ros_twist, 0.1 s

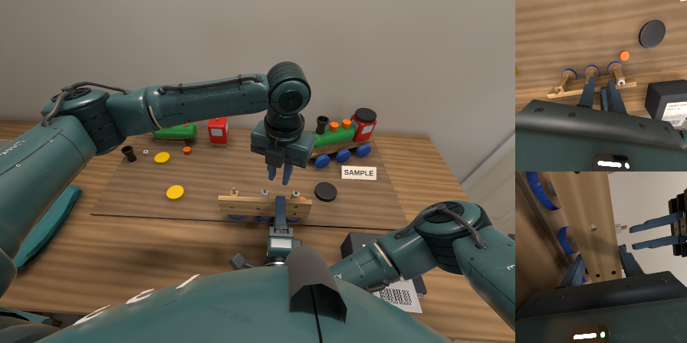R 403 16 61, 99 12 1, -1 0 100, 59. L 441 26 136, 1 -1 -100, -26 -97 1, 21. Base. Head 10 49. Camera 106 14 529, 65 12 -75, 18 -98 0

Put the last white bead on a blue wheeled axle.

right_twist: {linear: {x: 0.000, y: 0.000, z: 0.000}, angular: {x: 0.00, y: 0.00, z: 0.00}}
right_gripper: {position: 0.049}
left_twist: {linear: {x: 0.065, y: 0.213, z: -0.030}, angular: {x: 0.00, y: 0.00, z: 0.00}}
left_gripper: {position: 0.021}
cmd_vel: {linear: {x: 0.000, y: 0.000}, angular: {z: 0.00}}
head: {pan: 0.00, tilt: 0.00}
